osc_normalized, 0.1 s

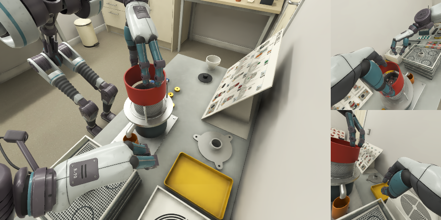R 857 -357 180, 15 46 -87, 69 58 43, 15, tips 21 40 153, 30 76 154, 6 75 154. L 733 -155 266, 7 -23 -97, -86 48 -18, 96, tips 21 -2 156, 29 -107 158, 5 -130 154. Base. Camera 978 -442 540, -31 55 -77, 86 50 1

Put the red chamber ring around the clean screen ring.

[0.000, 0.000, 0.000, 0.000, 0.000, 0.000, 0.75, 0.000, 0.000, 0.000, 0.000, 0.000, 0.000, 0.000, 0.000, 0.000, 0.004, 0.000, -0.036, 0.000, 0.000, 0.000, -0.36, 0.000, 0.000, 0.000, 0.000, 0.000, 0.000, 0.000, 0.000, 0.000, 0.000, 0.000, 0.000]
